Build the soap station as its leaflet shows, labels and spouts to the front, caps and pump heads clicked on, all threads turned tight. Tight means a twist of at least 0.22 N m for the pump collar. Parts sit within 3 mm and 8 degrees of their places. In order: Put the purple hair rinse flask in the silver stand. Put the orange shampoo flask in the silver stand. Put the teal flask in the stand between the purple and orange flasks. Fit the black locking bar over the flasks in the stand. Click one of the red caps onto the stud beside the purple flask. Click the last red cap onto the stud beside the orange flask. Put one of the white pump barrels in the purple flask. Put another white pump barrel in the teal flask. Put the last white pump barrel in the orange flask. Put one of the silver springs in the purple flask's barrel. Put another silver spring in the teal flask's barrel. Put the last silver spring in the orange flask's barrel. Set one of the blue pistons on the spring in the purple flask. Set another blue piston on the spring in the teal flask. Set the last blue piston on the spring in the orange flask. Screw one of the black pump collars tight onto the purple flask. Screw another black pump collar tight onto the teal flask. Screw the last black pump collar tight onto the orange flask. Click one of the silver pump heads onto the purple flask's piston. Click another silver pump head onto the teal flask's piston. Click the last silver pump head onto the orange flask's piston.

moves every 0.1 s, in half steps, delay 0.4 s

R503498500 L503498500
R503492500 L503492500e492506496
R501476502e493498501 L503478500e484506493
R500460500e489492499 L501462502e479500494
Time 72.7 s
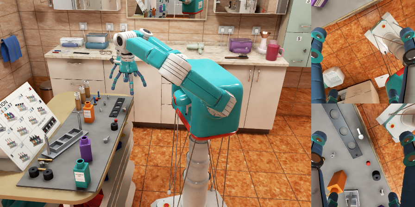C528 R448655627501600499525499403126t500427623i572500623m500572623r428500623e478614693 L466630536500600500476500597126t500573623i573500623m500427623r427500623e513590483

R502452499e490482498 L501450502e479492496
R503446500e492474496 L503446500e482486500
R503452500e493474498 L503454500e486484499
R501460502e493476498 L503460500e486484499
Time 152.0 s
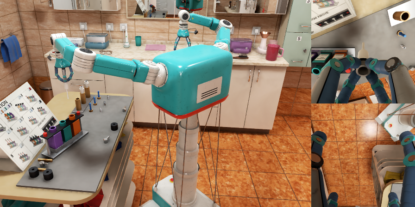C528 R543639722499600499422499437126t500427623i572500623m500572623r428500623e613607725 L374646591500600500470499596014t500514622i513500623m500486622r486500623e417600537

L497484370
L496484372e539514453
L497492376e532516461
L499524400499500498500e530514467
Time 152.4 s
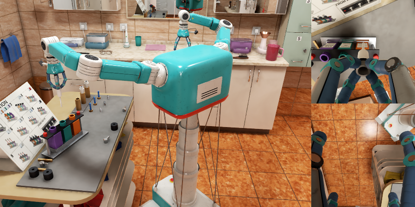C528 R543639722499600499422499437126t500427623i572500623m500572623r428500623e613607725 L373643562500600500470499596014t500514622i513500623m500486622r486500623e427602519

L499560423e527512473
L500584459
L500590487
L502574499
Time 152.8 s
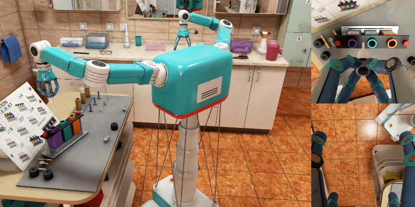C528 R543639722499600499422499437126t500427623i572500623m500572623r428500623e613607725 L373642536500600501470499595014t500514622i513500623m500486622r486500623e436604508

L500548500
L500522500
L500504500
hold
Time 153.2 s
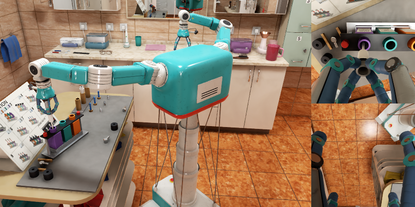C528 R543639722499600499422499437126t500427623i572500623m500572623r428500623e613606725 L373661528501600500470500595014t500514622i513500623m500486622r486500623e440606504

hold
L501504502
L500510503
L500510503
L500510500
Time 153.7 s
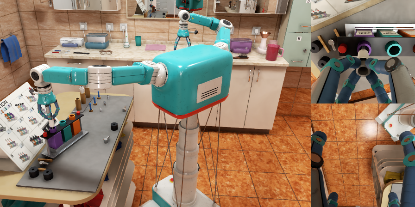C528 R543639722499600499422499437126t500427623i572500623m500572623r428500623e613606725 L373665528500600500470500595014t500514622i513500623m500486622r486500623e440606504

L502516499
L502524499
L502528499
L500530500
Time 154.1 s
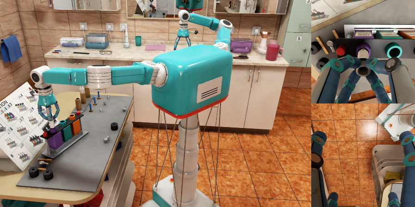C528 R543639722499600499422499437126t500427623i572500623m500572623r428500623e613606725 L372667529500600500470500595014t500514622i513500623m500486622r486500623e439606505

L500528500e496510501
L502526499e496508501
L502514499
L502504499
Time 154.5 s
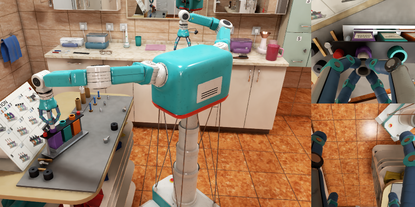C528 R543639722499600499422499437126t500427623i572500623m500572623r428500623e613606725 L373673529501600500470500595014t500514622i513500623m500486622r486500623e439606505

hold
hold
Lt500487492i479500487m500520488r521500487
Lt500495498i492500497m500507497r508500497
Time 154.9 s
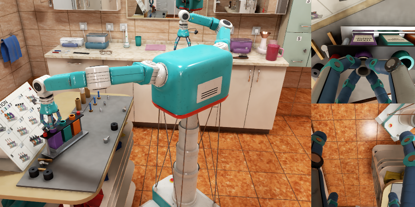C528 R543639722499600499422499437126t500427623i572500623m500572623r428500623e613606725 L373678529501600500470500595014t500514622i513500623m500486622r486500623e438607505

Lt500501500i501500500m500499500r499500500
Lt500502500i502500500m500498500r498500500
Lt500503500i503500500m500497500r497500500
Lt500504499i504500499m500496499r496500499
Lt500507500i508500500m500494500r494500500
Lt500505500i506500500
hold
